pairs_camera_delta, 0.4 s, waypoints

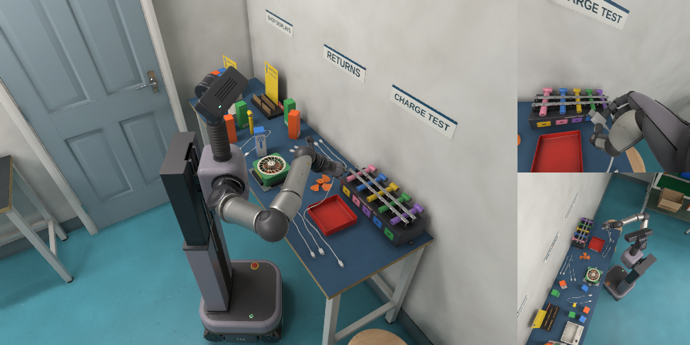R 280 1 1306, 20 32 93, 96 11 -24, 5, tips 15 26 91, 15 50 92, 5 38 53, -8 36 47. Base. Camera 1260, -9 -72 -69

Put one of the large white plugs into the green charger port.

position x=+37 y=+14 z=+66 rotation rx=+1.1 ry=+20.9 rz=+19.9 grip=-5 thumb thumb_x=+1 thumb_y=+12 thumb_z=-5 index index_x=+2 index_y=-11 index_z=-6 middle middle_x=+0 middle_y=+0 middle_z=+0 ring ring_x=+0 ring_y=+0 ring_z=+0 | base forward=+0 left=+0 turn_left=+0.0
